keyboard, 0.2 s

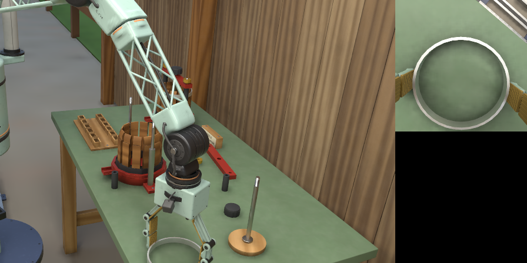R 18 820 1006, 0 100 0, -84 0 55, 156. Base. Camera 832, 4 40 91, 100 -9 0

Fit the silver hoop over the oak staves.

> r8 x20
